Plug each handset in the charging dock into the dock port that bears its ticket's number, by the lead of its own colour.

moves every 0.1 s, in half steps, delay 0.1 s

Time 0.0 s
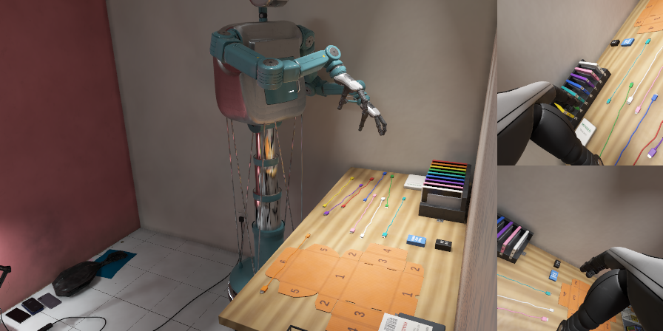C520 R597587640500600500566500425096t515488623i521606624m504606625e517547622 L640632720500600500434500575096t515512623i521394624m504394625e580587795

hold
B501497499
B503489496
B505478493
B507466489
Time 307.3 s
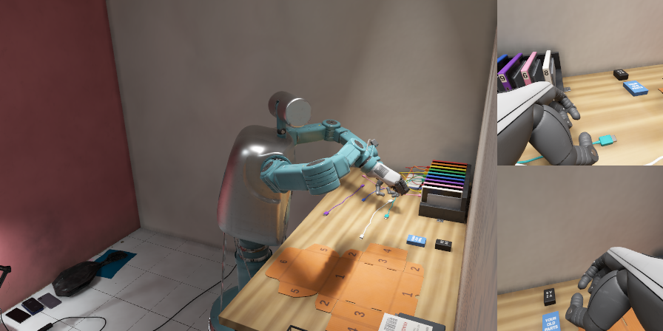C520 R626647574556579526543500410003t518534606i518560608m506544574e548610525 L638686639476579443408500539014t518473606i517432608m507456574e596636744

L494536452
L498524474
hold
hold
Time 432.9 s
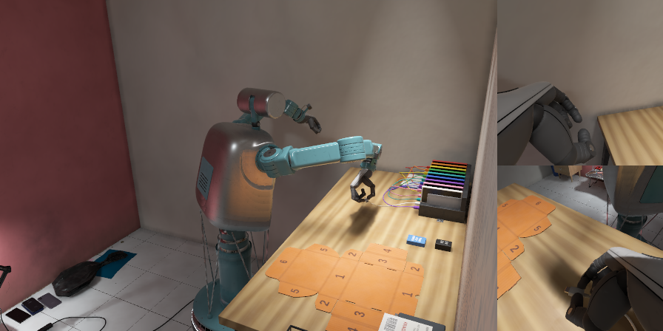C520 R612679624531570436411546507002t518534606i519558608m506544566e587615599 L584640749558579480467500406006t518468607i518438608m506457574e517611799

R525492529506456458500t500503499
R528496528508456459500
R532500526513456459500m500500499
R534500525514456460500
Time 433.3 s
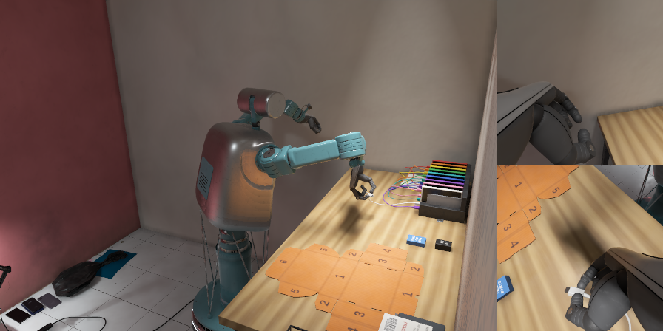C520 R619677631570555454432571482002t518534606i519558608m506544566e586611597 L584640749558579480467500406006t518468607i518438608m506457574e517611799

R537502524518456462500
R541502522521456464500t500504499i500495498e481536442
R543504518523456465500t500503499i500496498e472548433 Le500498500
R547504518527456467500t501504498i501495498e464558427 Le500496500
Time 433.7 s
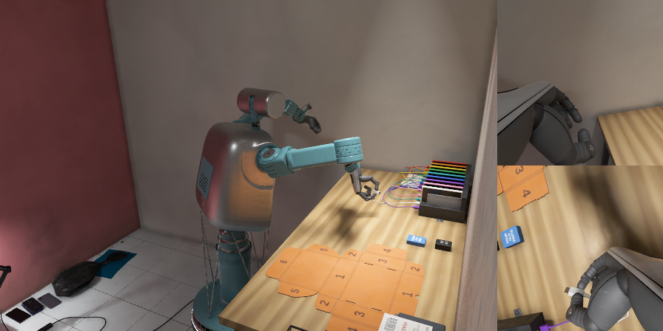C520 R628676638592536487462589476002t518534606i519558608m507544565e582615589 L584640749558579480467500406006t518468607i518438608m506457574e517611799

R554506517529456470500t501505498m500501499
R563506513531458471500i501494497
R572508509528462477500t501506497m500501498
R580512506523468483500i501493496
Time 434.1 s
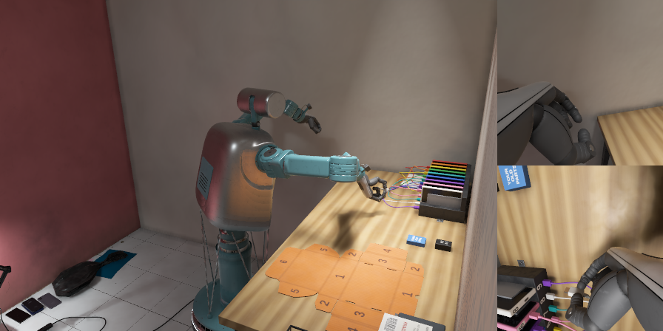C520 R639676643597513522489599488002t518534606i519557608m506545564e575626575 L584640749558579480467500406006t518468607i518438608m506457574e516610799

R583514501516478488500
R582516496508490493500
R574514494
R561514492
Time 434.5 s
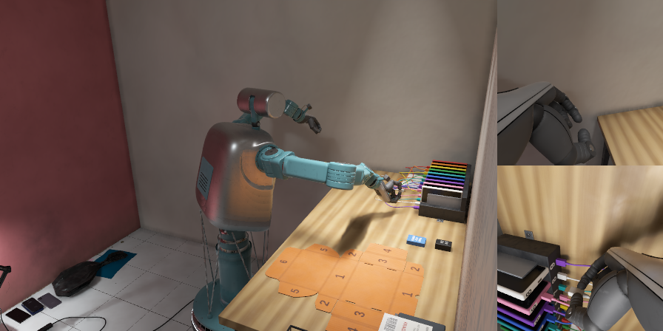C520 R656678645592500539500600500002t518534606i518557608m507545563e574630574 L584640749558579480467500406006t518468607i518438608m506457574e516610799

R544512489
R528508490t500505498i501494497
R516504495t500503499i501496498
Ri501497498m500499501
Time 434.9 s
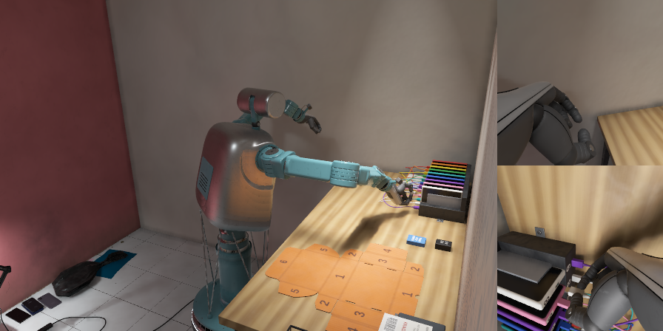C520 R666680643592500539500600500002t518534606i518557608m507545563e577630577 L584640749558579480467500406006t518468607i518438608m506457574e516610799

Rm500499502
Rm500499503
hold
R504502497501500503500
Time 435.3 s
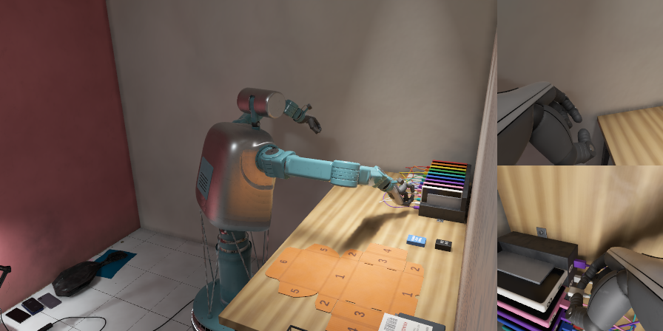C520 R667681643592500538500600500002t518534606i519557608m507544565e578630578 L584640749558579480467500406006t518468607i518438608m506457574e516610799

R509504496503502506500
R512502495503504506500
R510500498
R506500497
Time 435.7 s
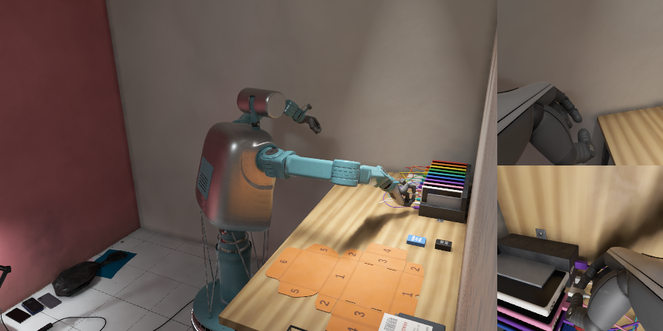C520 R668681642593503537497600502002t518534606i519557608m506544566e578630579 L584640749558579480467500406006t518468607i518438608m506457574e516610799

R504500497
R505500496
R506500497
hold
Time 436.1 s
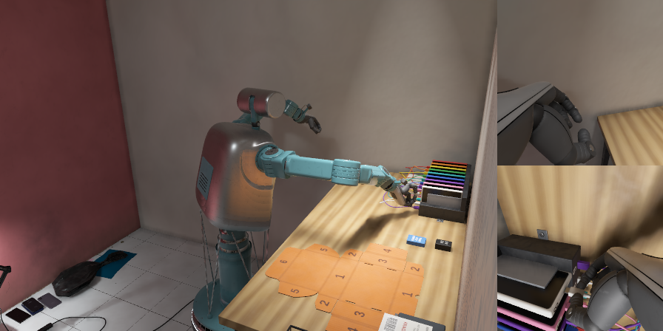C520 R669681642593503537496600502002t518534606i519558608m506544566e579629579 L584640749558579480467500406006t518468607i518438608m506457574e516610799

Ri500496498
Rt501504499m500500499
Rt501505498i501495497
Ri501494497m500501498
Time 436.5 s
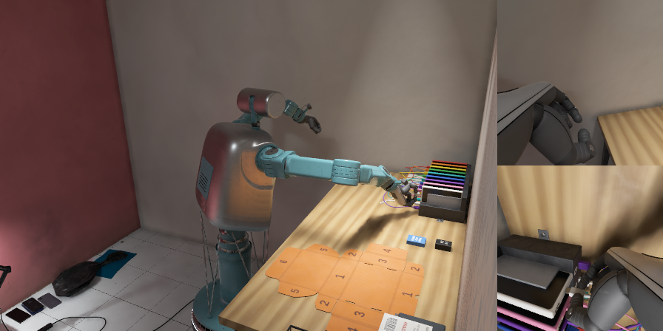C520 R669681642593503537496600501002t518534606i518558608m507544565e579629579 L584640749558579480467500406006t518468607i518438608m506457574e516610799

R503502499502500501500t502512494i503488493m500501500
Rt503520488i504481487m500500501
R504500497t504526483i504476481m500499500
Rm500500499
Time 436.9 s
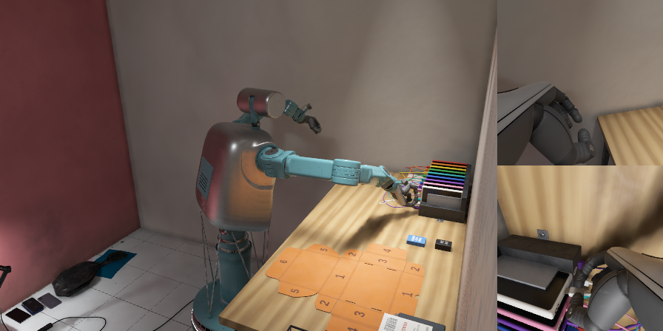C520 R669682642593503537496600502001t517535606i524557608m507545565e579630579 L584640749558579480467500406006t518468607i518438608m506457574e516610799

R502502496503500504500t505526482i503475480
R504502497506500510500i505475480m500501499
Rm500500499e500502500
R505502498497500496500
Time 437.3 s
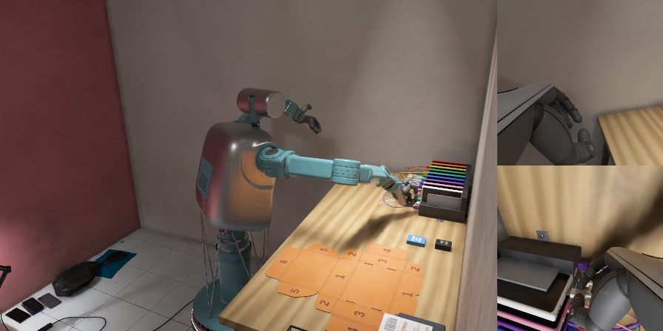C520 R670681641593506537492600505001t515535606i519558609m507545564e579629579 L584640749558579480467500406006t518468607i518438608m506457574e516610799

R506504497494500490500
hold
R505502496503500506500
R505498496513500523500
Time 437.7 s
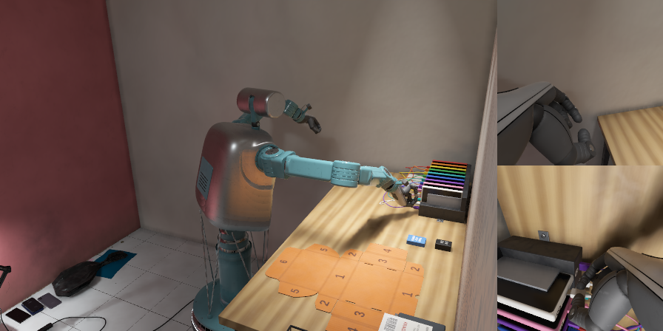C520 R670682641593503537496600502001t515535606i519558609m507545563e578631579 L584640749558579480467500406006t518468607i518438608m506457574e516610799

R505496498514500525500
hold
R506504497499500497500
R506506497489500483500
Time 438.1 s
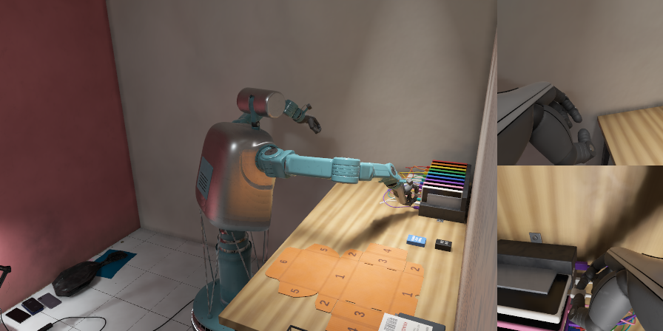C520 R670681641592512538483598509001t515535606i519558609m507545563e579628579 L584640749558579480467500406006t518468607i518438608m506457574e516610799

R506506497489500483500
R506504497498502495500
R506500497504502505500
Rt508526482i506475479
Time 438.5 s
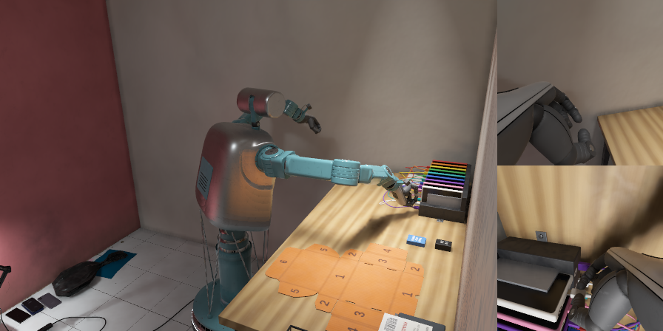C520 R670681641593506537491599505001t515535606i519558609m507545563e579629579 L584640749558579480467500406006t518468607i518438608m506457574e516610799

hold
hold
hold
R506502497498500499500
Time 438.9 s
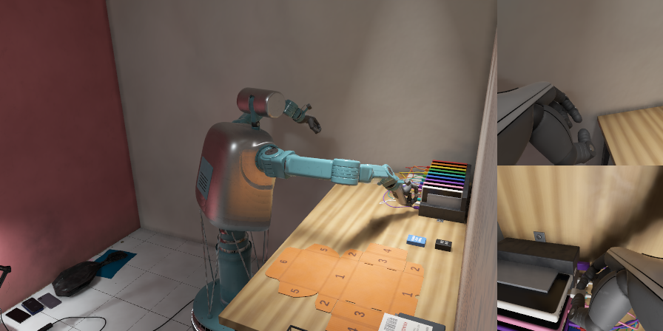C520 R670681641593507537490599506001t515535606i519558609m507545563e579629579 L584640749558579480467500406006t518468607i518438608m506457574e516610799

R509504496495500493500
R509504496493500487500
R507504495494500490500
R507504495498500499500
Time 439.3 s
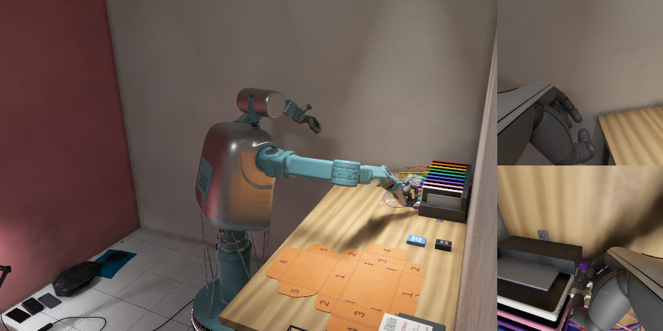C520 R670681641593503537495600503001t516535606i518558609m507545563e579630579 L584640749558579480467500406006t518468607i518438608m506457574e516610799

R507500495508500515500
R508498493515502526500
R507498495512502520500
R507502495503500506500
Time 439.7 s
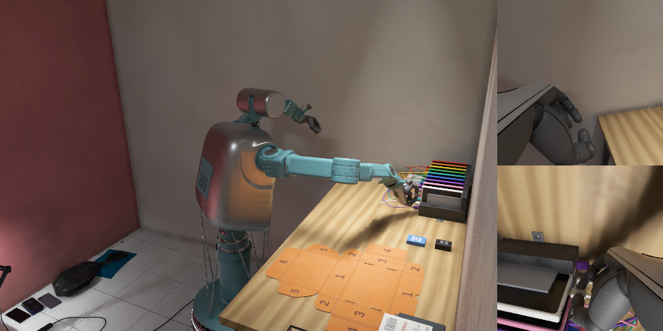C520 R670681641592511537485598509001t516535606i518558609m507545563e579628579 L584640749558579480467500406006t518468607i518438608m506457574e516610799

R508506493494500490500
R508508493488500480500
R508506493493500487500
R508502493502502501500
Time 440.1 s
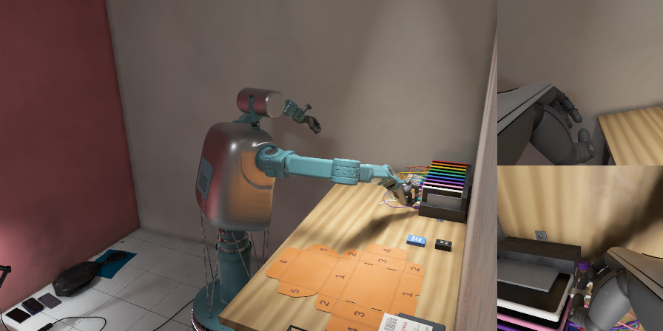C520 R670681641593506537492600504001t516535606i518558609m507545563e579629579 L584640749558579480467500406006t518468607i518438608m506457574e516610799

R507502495503502506500
hold
hold
hold
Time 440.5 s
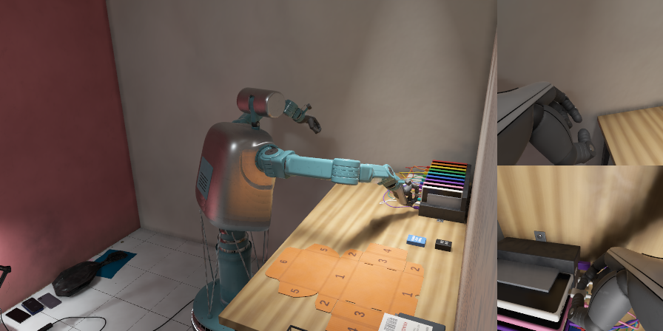C520 R670681641593508537489599506001t516535606i518558609m507545563e579629579 L584640749558579480467500406006t518468607i518438608m506457574e516610799

hold
R507504495499500497500
R507504495495500493500
R507504495493500487500
R508504493494502490500
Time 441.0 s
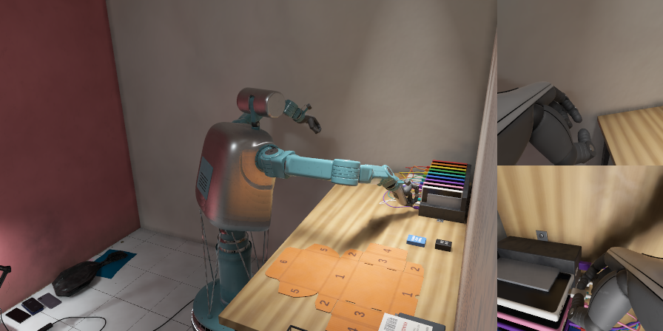C520 R670681641593505537493600504001t516535606i518558609m507545563e579629579 L584640749558579480467500406006t518468607i518438608m506457574e516610799

R508504493498502499500
R508500493508500515500
R508498493515500526500t508526482
R508500493512502520500
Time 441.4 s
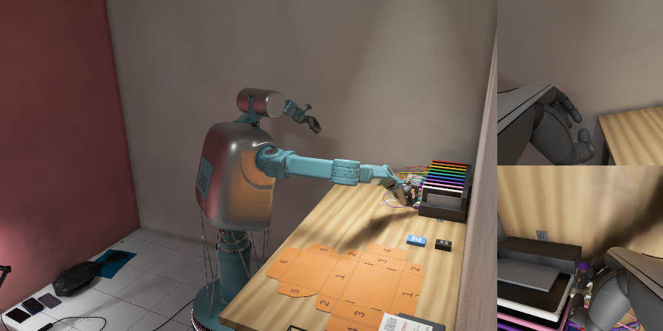C520 R670681641592508537489599506001t516535606i518558609m507545563e579630579 L584640749558579480467500406006t518468607i518438608m506457574e516610799

R508502493503502506500
R508506493492500489500
R508508493488500480500
R509506491492500489500
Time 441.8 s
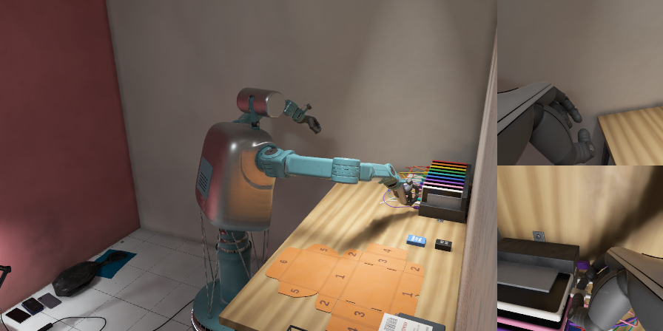C520 R670681641592508537489599506001t517535606i518558609m507545563e579628580 L584640749558579480467500406006t518468607i518438608m506457574e516610799

R509504491501502503500
hold
hold
hold
